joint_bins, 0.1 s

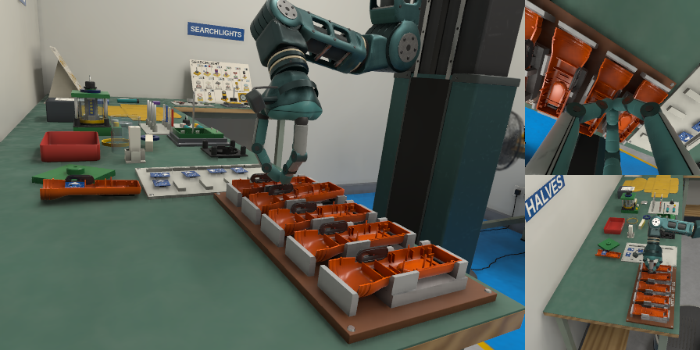R joints -9 -12 112 40 -95 100, 296 104 66, -1 0 -100, 8 -100 0, 0, tips 0 -7 151, 7 4 150, -7 4 150. Torso joints 799. Base. Camera 537 634 225, -35 -90 -27, -94 34 8

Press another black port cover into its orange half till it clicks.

128 128 124 128 131 126 0 128 128 128 128 128 128 128 128 128 128 128 128 128
